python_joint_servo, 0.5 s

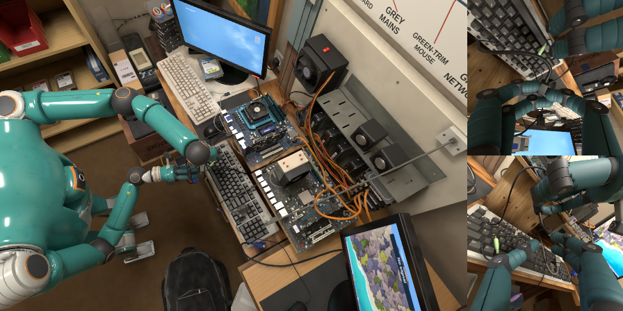R joints 30 -5 -36 105 -72 -61 99, 544 -31 884, 98 -20 -6, -9 -63 77, 17, tips 0 -18 146, 12 16 146, -12 17 146. L joints 109 17 -71 58 66 -107 33, 589 16 910, 17 40 -90, -89 45 3, 0, tips 0 9 129, 12 -14 132, -12 4 128. Torso joints 425. Base. Camera 531 -395 1776, 16 38 -91, 94 -34 2
right.servo_j([0.519, -0.086, -0.621, 1.826, -1.250, -1.062, 1.729])
right.gripper.move(0.017)
right.move_thumb(0.000, -0.018, 0.146)
right.move_index(0.012, 0.016, 0.146)
right.move_middle(-0.012, 0.017, 0.146)
left.servo_j([1.898, 0.299, -1.241, 1.008, 1.147, -1.869, 0.568])
left.gripper.move(0.000)
left.move_thumb(0.000, 0.009, 0.129)
left.move_index(0.012, -0.014, 0.132)
left.move_middle(-0.012, 0.004, 0.128)
torso.move(0.425)
base.move(0.000, 0.000, 0.000)

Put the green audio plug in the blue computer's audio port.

right.servo_j([0.538, -0.130, -0.662, 1.758, -1.404, -1.072, 1.991])
right.gripper.move(0.018)
right.move_index(0.012, 0.017, 0.146)
left.servo_j([1.897, 0.299, -1.241, 1.007, 1.147, -1.868, 0.568])
left.move_thumb(0.000, -0.011, 0.117)
left.move_index(0.012, 0.016, 0.107)
left.move_middle(-0.012, 0.016, 0.116)
